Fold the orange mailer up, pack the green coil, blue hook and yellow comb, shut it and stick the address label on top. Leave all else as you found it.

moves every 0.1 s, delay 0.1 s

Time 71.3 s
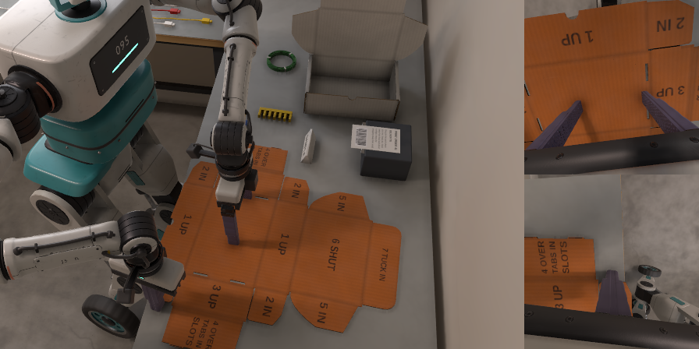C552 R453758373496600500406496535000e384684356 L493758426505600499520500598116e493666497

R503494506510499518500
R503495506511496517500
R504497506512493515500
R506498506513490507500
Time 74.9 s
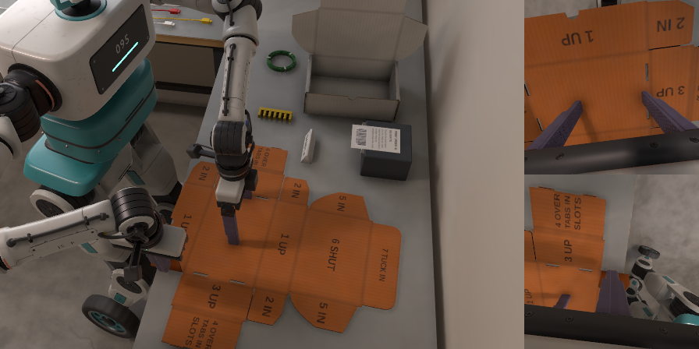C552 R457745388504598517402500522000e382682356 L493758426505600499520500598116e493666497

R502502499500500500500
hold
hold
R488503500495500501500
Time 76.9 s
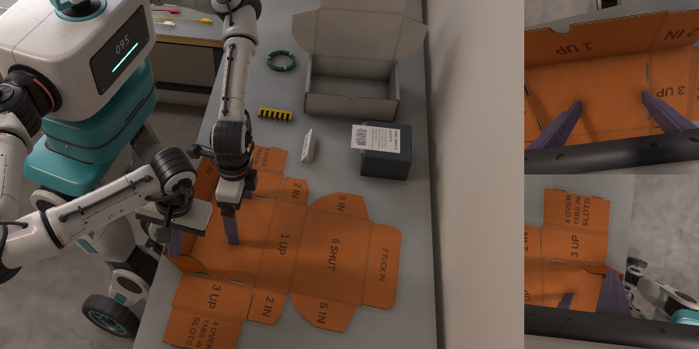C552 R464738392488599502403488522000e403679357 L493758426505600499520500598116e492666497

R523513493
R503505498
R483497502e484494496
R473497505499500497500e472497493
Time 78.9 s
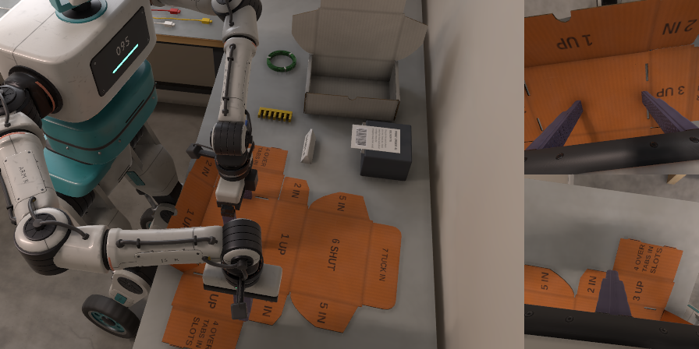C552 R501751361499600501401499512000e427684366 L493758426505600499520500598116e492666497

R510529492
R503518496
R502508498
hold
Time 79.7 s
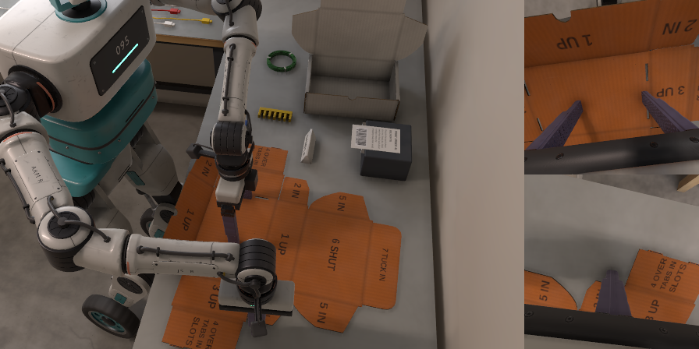C552 R504758361501600500400501509000e429687368 L493758426505600499520500598116e492666497

R503501506501499499500
R503499505501499493500
R503497505501499486500
R503496506501499481500
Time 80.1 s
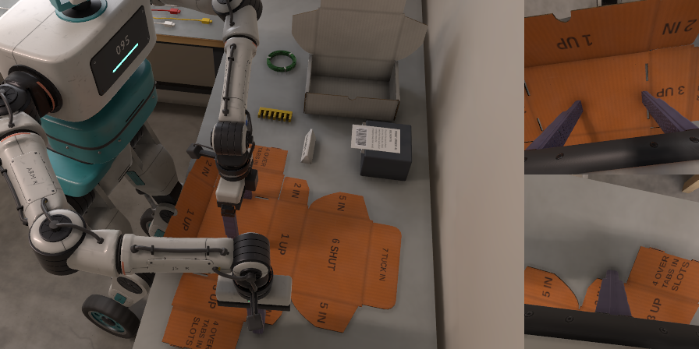C552 R504757362511599497401512509000e422686364 L493758426505600499520500598116e493666497

R503496506501499480500
R503497506502502481500
R503499507505505482500
R502499507510509488500
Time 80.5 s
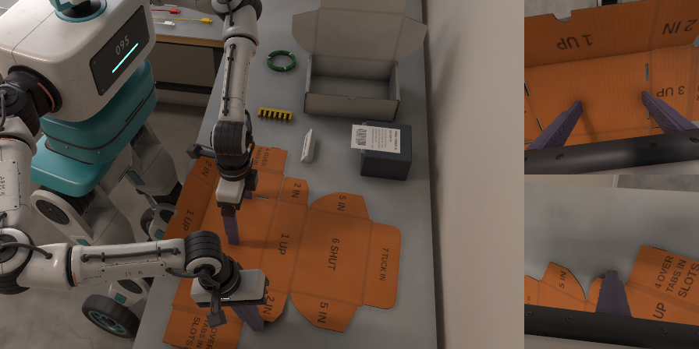C552 R505755364540591497409540513000e404688357 L493758426505600499520500598116e493666497

R499500501512511496500
R500501502515501504500
R503500505516491510500
R505494509514491514500
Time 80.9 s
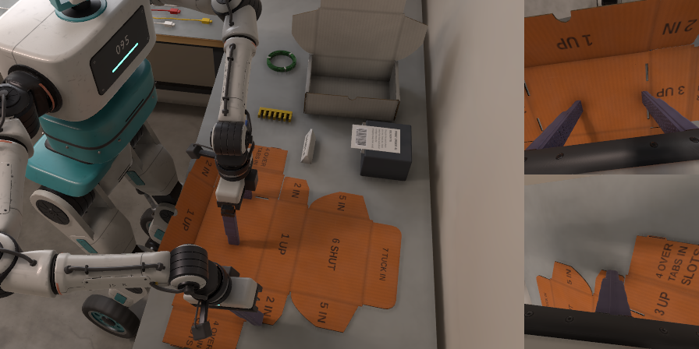C552 R504754365539591511410536524000e402689357 L493758426505600499520500598116e492666497

R505487513509496516500
R506484517503499517500
R506485521499501517500e540483517
R507490526497501513500
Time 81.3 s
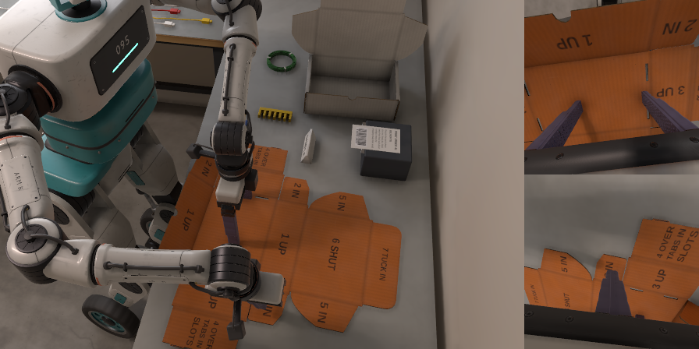C552 R506747373513596523403508522000e423685364 L493758426505600499520500598116e492666497

R508495529497500509500
R509504530497500505500
R509512530497500502500
R507520524496500501500
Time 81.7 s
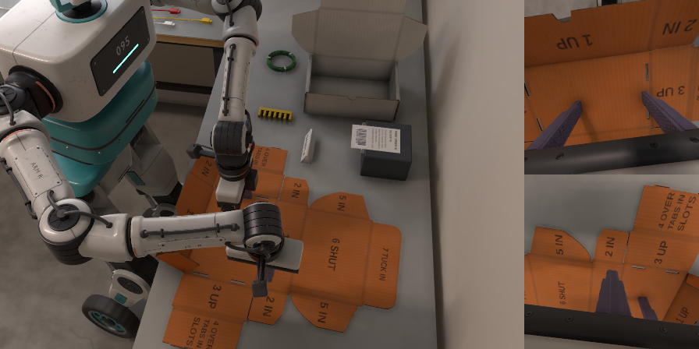C552 R509747387504598518402500522000e432683369 L493758426505600499520500598116e492666497

R506524517495500501500
R504523509493500502500
R502519502493500502500
R502510499496500501500
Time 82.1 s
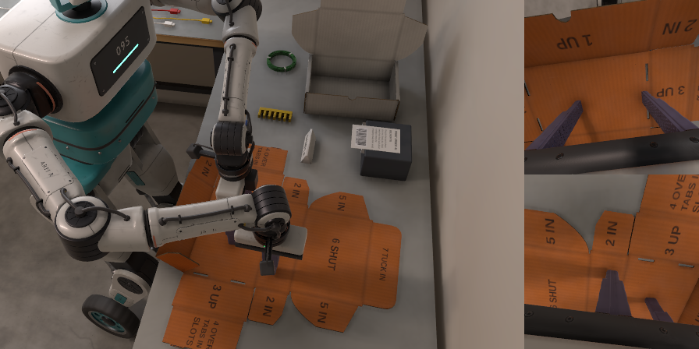C552 R511756393502600508402500522000e436686372 L493758426505600499520500598116e492666497

R501501498
R500488494504500499500e494492495
R499478489508500499500
R497477480509500498500
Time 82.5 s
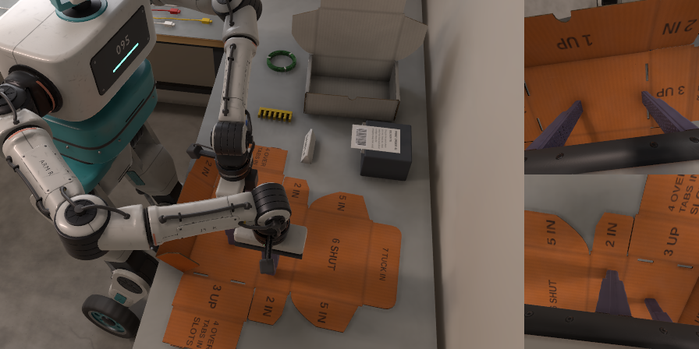C552 R510752391503599511402501522000e435685372 L493758426505600499520500598116e492666497

R496482474508500498500
R495489469504500500500
R495496470499500501500
R497500481
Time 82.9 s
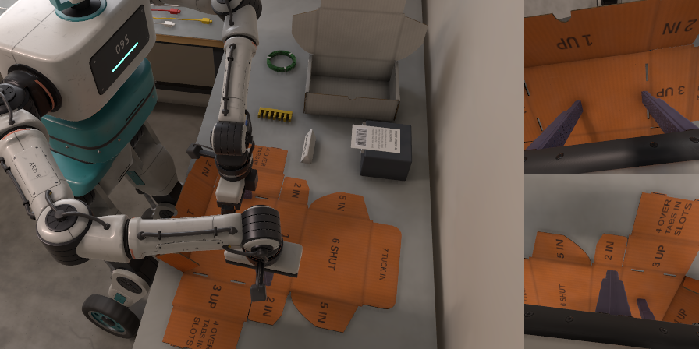C552 R507745378504598518402500522000e430682368 L493758426505600499520500598116e492666497

hold
hold
hold
R499503483496497501500
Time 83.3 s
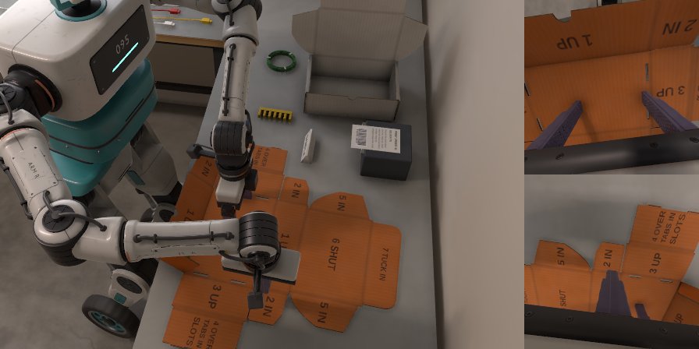C552 R507744377504598517402500522000e430682368 L493758426505600499520500598116e492666497

R496505467492494502500
R494518461489491502500
R494532463488490502500e500506499
R497535476492494502500e499507500
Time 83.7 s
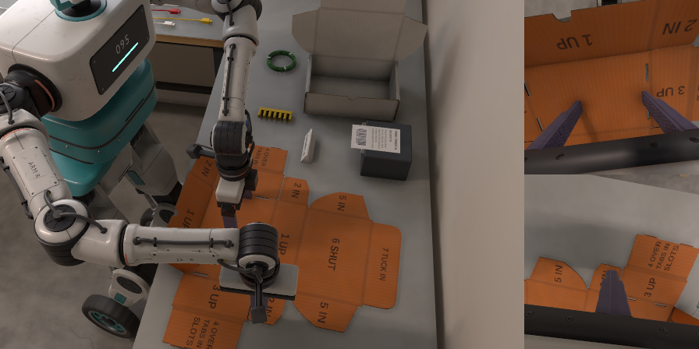C552 R505749364501600504401500511000e430682368 L493758426505600499520500598116e492666497

R500528490
R501516497
R501507499
hold
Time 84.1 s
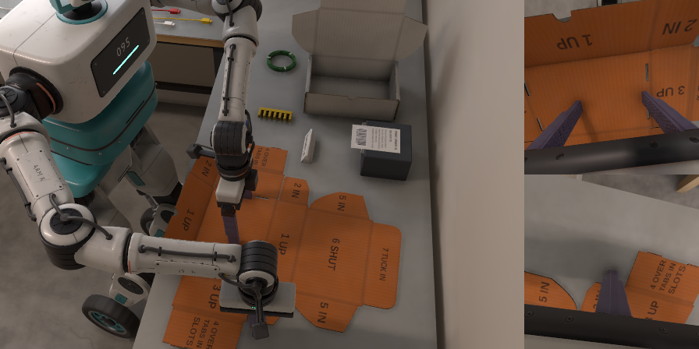C552 R504758360500600500400500508000e430685368 L493758426505600499520500598116e492667497

hold
R503504507
R505503514
R505503513
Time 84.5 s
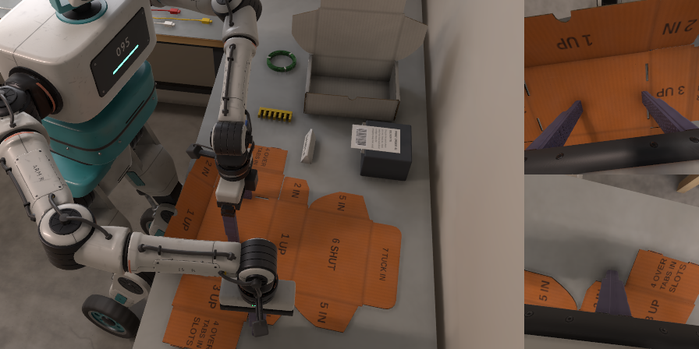C552 R504758362500600499400500509000e430685368 L493758426505600499520500598116e492667497

R504501508501499499500
R504499507501499492500
R504496507501499485500
R503495507501499481500
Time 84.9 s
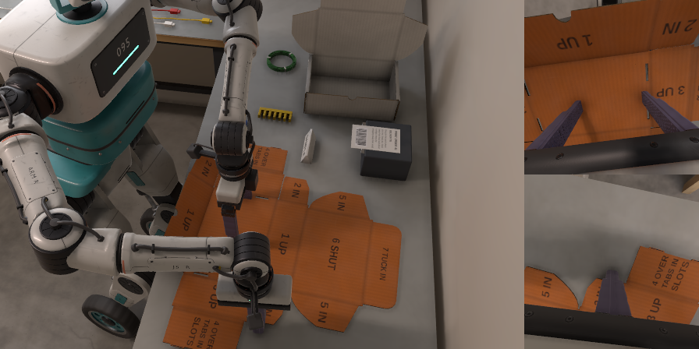C552 R504757362512599496401512509000e422685364 L493758426505600499520500598116e493667497

R504496507502499480500
R504498508503502481500
R503498508506505483500
R501499509510508488500
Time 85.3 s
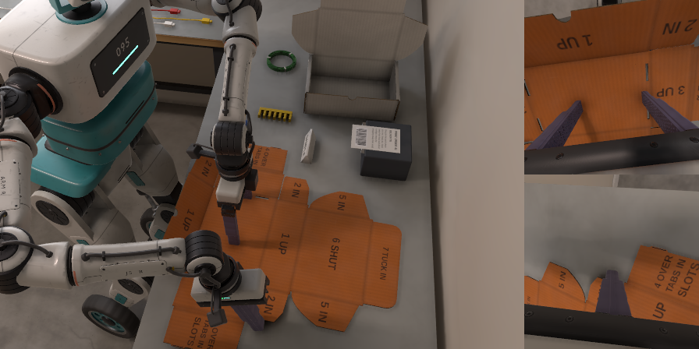C552 R504755362540592496409540513000e404687357 L493758426505600499520500598116e493667497

R501500509513510495500
R503501510516501504500
R505500512518490510500
R507494516516490513500e538497509
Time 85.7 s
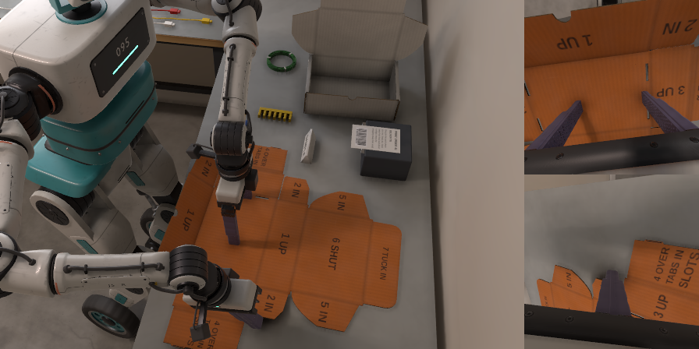C552 R504754363539592509410536525000e402688357 L493758426505600499520500598116e493667497

R508488520511495516500e544491513
R508485525504498517500e544487516 Le500508499
R507485525500500516500e541487517
R508488528498501513500e535487518
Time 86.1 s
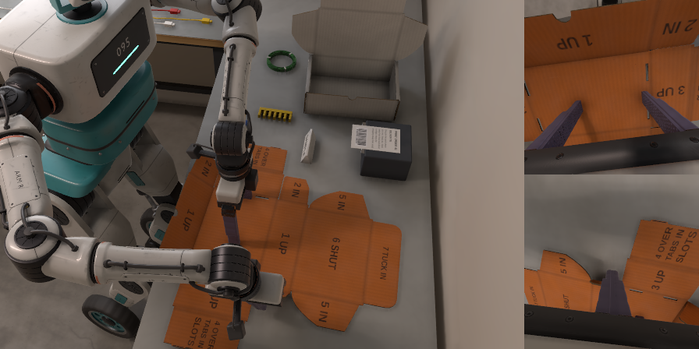C552 R506747373513596523403508521000e423684364 L493758426505600499520500598116e492666497

R509493531497500509500
R509503531497500505500
R509511530498500502500
R507520525497500502500
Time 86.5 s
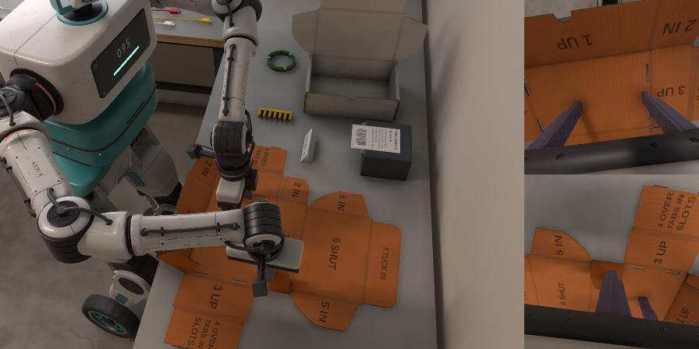C552 R509747386505598519402501522000e431681369 L493758426505600499520500598116e492667497

R505525518495500502500
R503524509493500502500
R502518502492500501500
R502510499495500501500
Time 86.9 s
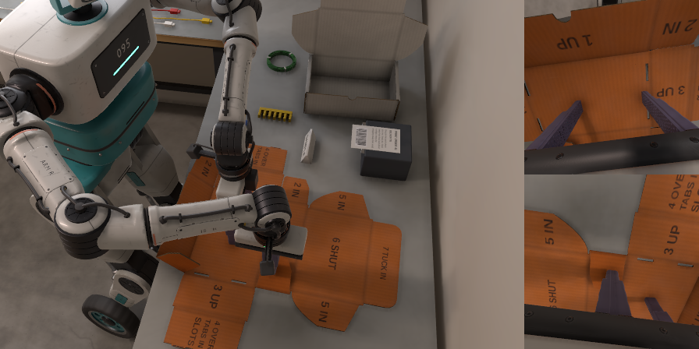C552 R511756393502600508402501522000e436684372 L493758426505600499520500598116e492667497

R501501498500500501500
R500491494504500500500
R499480488508500498500
R498476480509500498500
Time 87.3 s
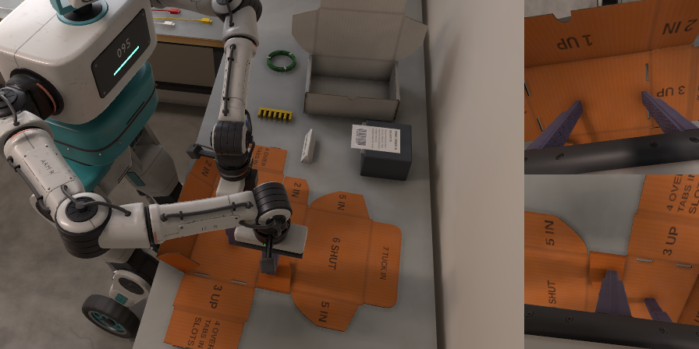C552 R510753392502599510402500522000e436684372 L493758426505600499520500598116e492667497

R496480473508500499500e488493492
R495489469e492494494
R495496469499500500500e495495496
R498501481
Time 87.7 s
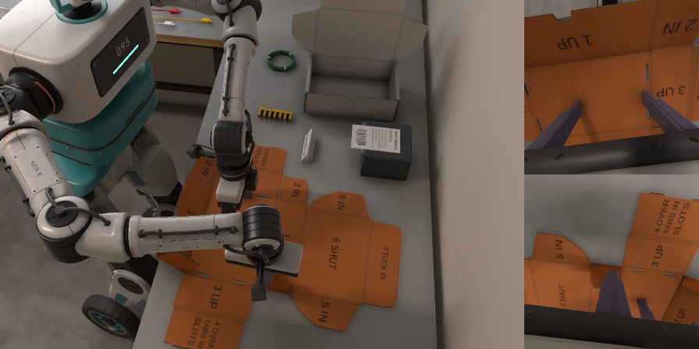C552 R507745378504598518402500522000e430681368 L493758426505600499520500598116e492667497

hold
R501502498499500501500
hold
hold
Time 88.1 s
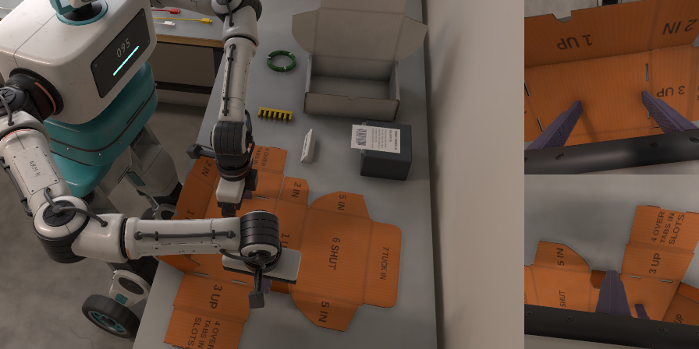C552 R507744377504599517402500522000e430680368 L493758426505600499520500598116e492667497

hold
R500504496497500503540
R499505493494500506540
R499504492493499507540
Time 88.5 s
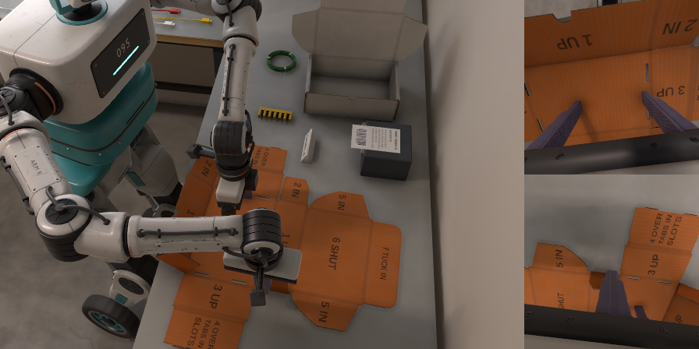C552 R507745376500599512402497522008e432680370 L493758426505600499520500598116e492667497

R500504492494499507540
R501502495495499508540
R501501498496499508540
R501501499497500505540
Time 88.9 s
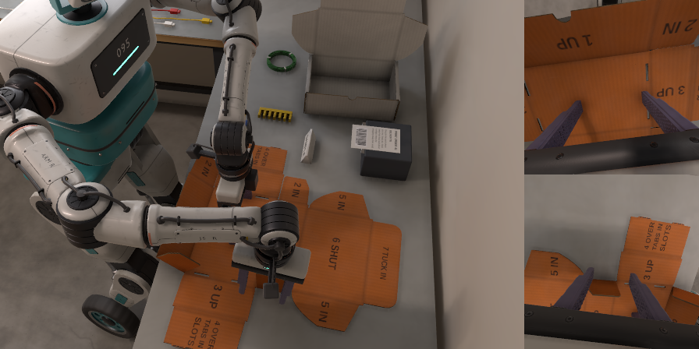C552 R506745374488599504403488521088e439679375 L493758426505600499520500598116e492667497

R501502501499500502540
R501502514501500503500
R501502527501500504500
R497502521
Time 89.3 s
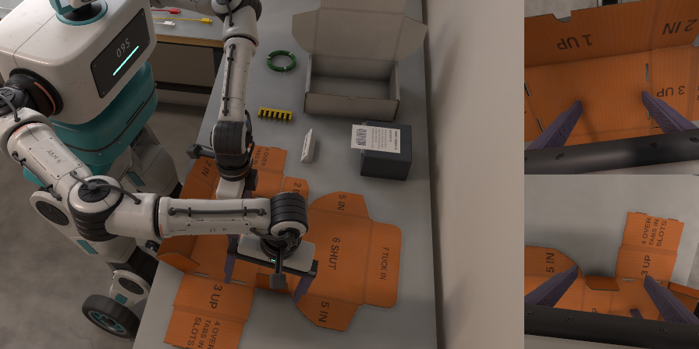C552 R506745381484599503404483521128e442679378 L493758426505600499520500598116e492667497

R492501508
R490495501
R489490501
R483487503
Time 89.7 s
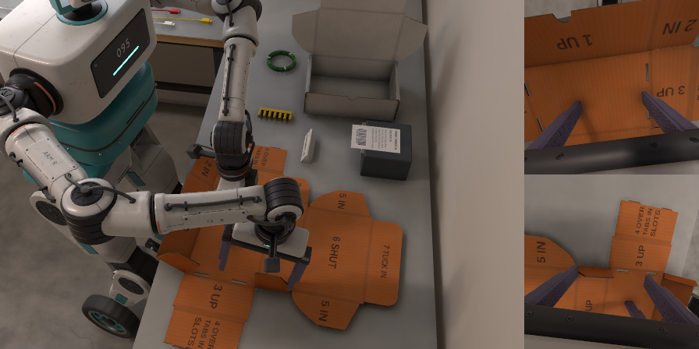C552 R502743383484599503404484521128e439678375 L493758426505600499520500598116e492667497

R477486504e481490486
R470488505e476491484
R466493506e475495484
R466500505
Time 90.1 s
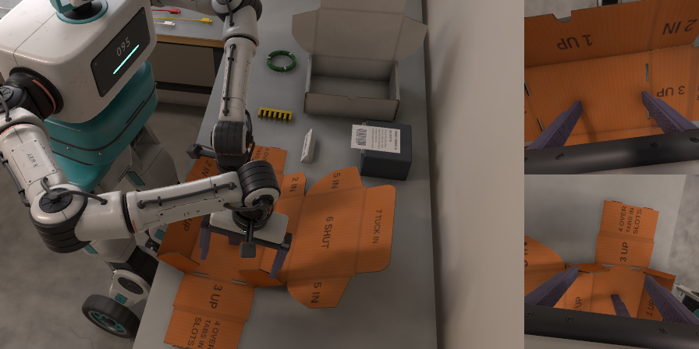C552 R490735386486599502403486521128e427673367 L493758426505600499520500598116e492667497

R468506505
R467510505
R468513505501500503500
R478515503500500496500
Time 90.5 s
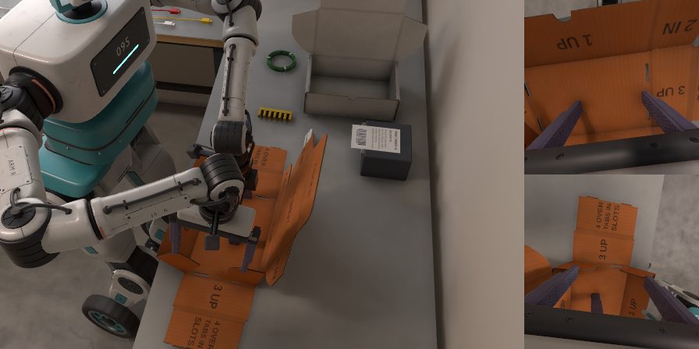C552 R477737389487599502403486521128e416675361 L493758426505600499520500598116e492667497

R491514500499500490500
R506508497499500491500
R519502495499500495480
R524502495e515495505
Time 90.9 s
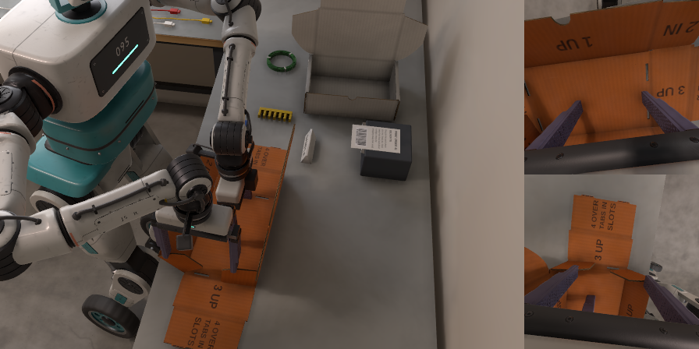C552 R477739388500600500402500521128e409677359 L493758426505600499520500598116e492667497

R521506495500500500460
R513510498501500501460
R508513501501500502460
R505514504501499503460
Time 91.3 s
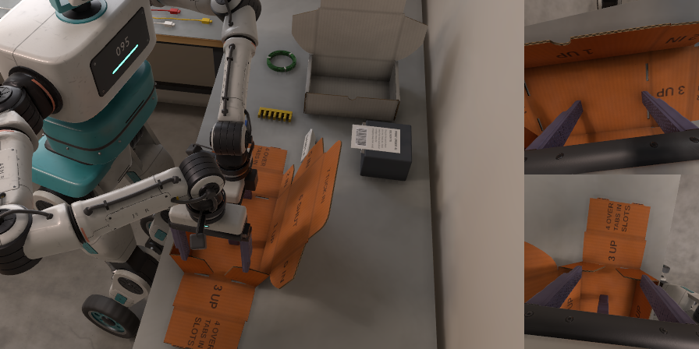C552 R483739388503600499402503522092e413675360 L493758426505600499520500598116e492667497

R504513507
R504511507
R503512506
hold
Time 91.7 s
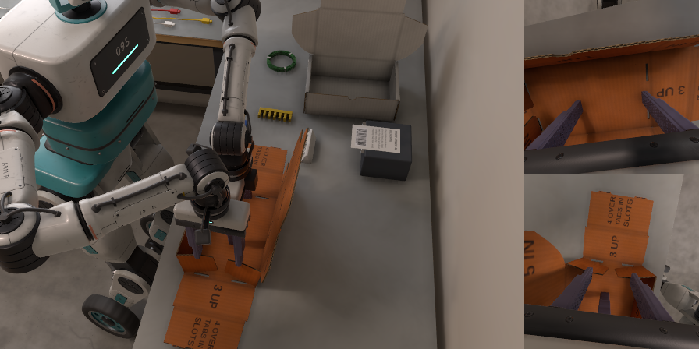C552 R484740391502600499402502521073e415676361 L493758426505600499520500598116e492667497

hold
hold
R501512499
R501513499501500502487
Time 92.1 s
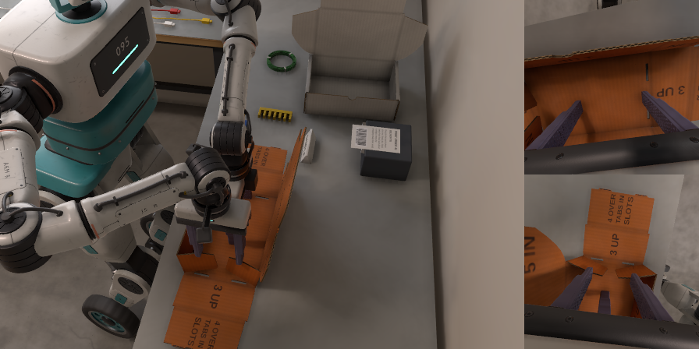C552 R484740392502600499402502521073e415676361 L493758426505600499520500598116e492667497

R501514498
R500514498
R500513498
R500512498
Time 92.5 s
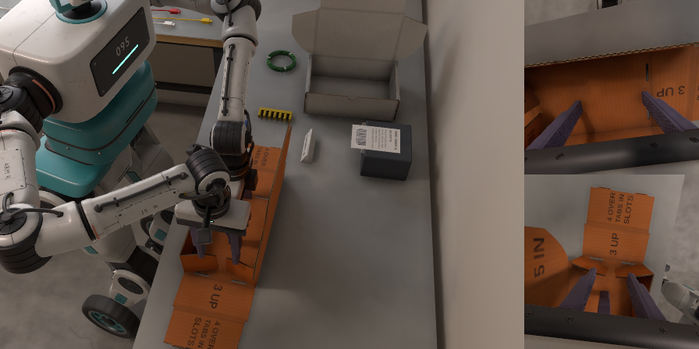C552 R484741392502600499402502521060e415676361 L493758426505600499520500598116e492667497

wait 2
L499505501500501500460
L500492504499502500460
L508485518492502501460
L518482533484500502500
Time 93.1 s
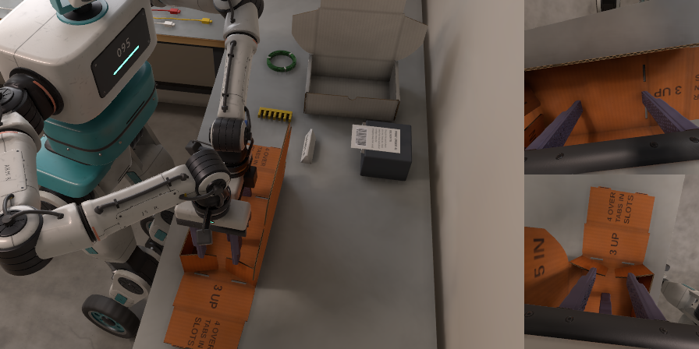C552 R484741392502600500402502521060e415676361 L494754429505600494521505598112e496663504

L521483542481500504460e531480583
L521483543481500504460e522488587
L520484544481500504460e514501591
L521484545481500505460e505512593
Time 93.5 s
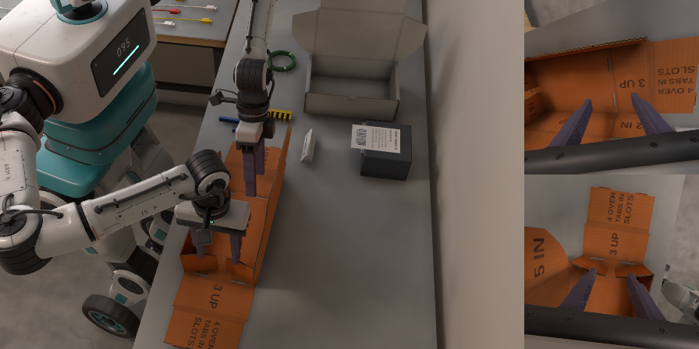C552 R484741392502600500402502521060e415676361 L503746448501593464520535591057e507657543

L527485540481500505460
L533487531481501506464
L538495512484502507500
L541504491488502507500
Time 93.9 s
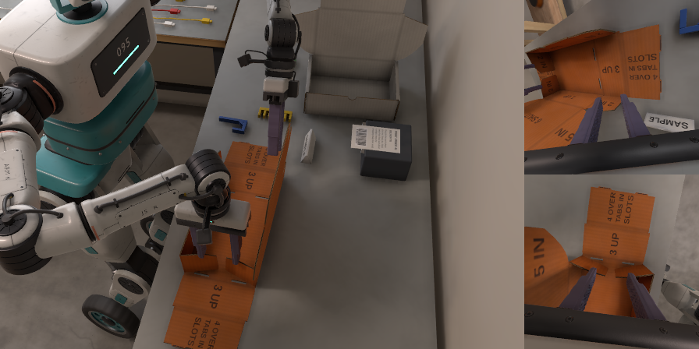C552 R484741392502600500402502521060e415676361 L517740462492579439517562577021e505671574

L527513476493502504500
L506519471e509509476
L488520483501497496500
L476517500503493492500
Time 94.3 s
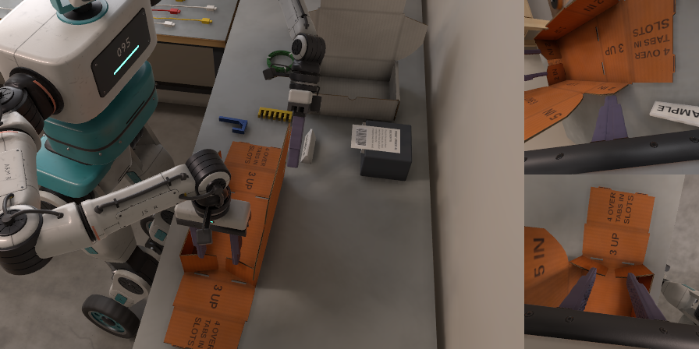C552 R484741392502600500402502521059e415676361 L521747452491575434516566573000e508676566

L471513504505493490500
L471512500508494490500e499465477
L473509493512495490500e502477464
L474500480517495488500e501476440
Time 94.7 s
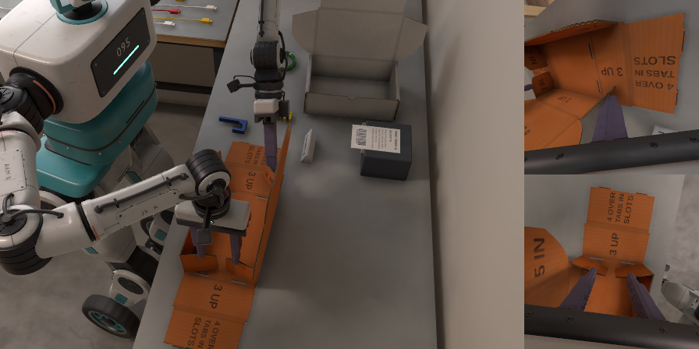C552 R484741392502600500402502521059e415676361 L508751453509582443519554582000e507663558

L477492470521495488500e493469419
L485489465522497490500
L495491465521499493500
L504495467518500495500
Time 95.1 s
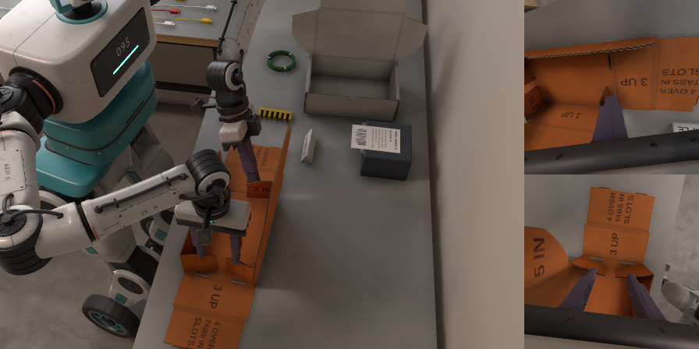C552 R484741392502600500402502521060e415676361 L501748441524592469521526594000e504653531

L510498470515500496500
L514501476510500498500
L515502483504500499500
L510502492501500499500
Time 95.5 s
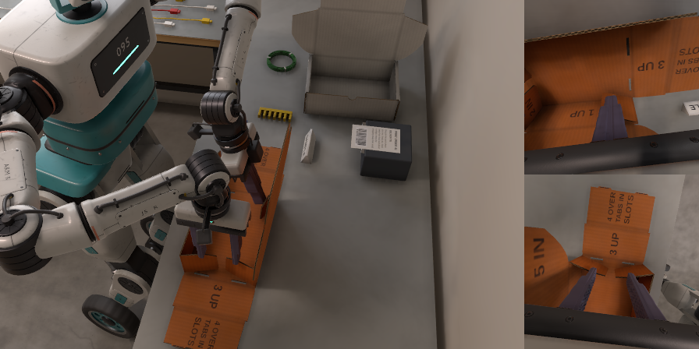C552 R484741392502600500402502521060e415676361 L505747430528595488521506598000e496656508

L504502497
hold
hold
hold
hold
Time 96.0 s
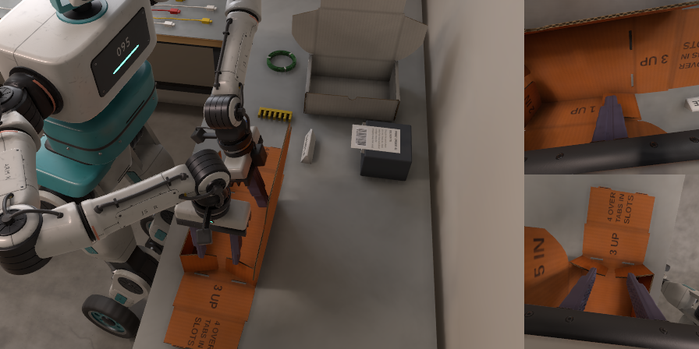C552 R484741392502600500402502521060e415676361 L507747429529595488521505598000e496657506

L503502499
L504502498
hold
hold
L492503507498500501500
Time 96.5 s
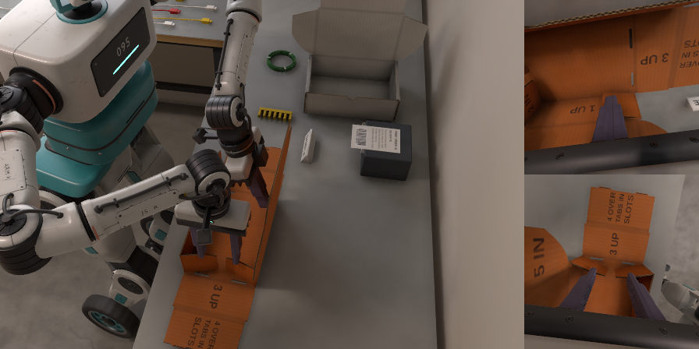C552 R484741392502600500402502521060e415676361 L507747428529595488521505598000e496658506

L485504517496500501500e505488519
L487502525494501503500e509486530
L492501529494501506500
L500499531496501509500
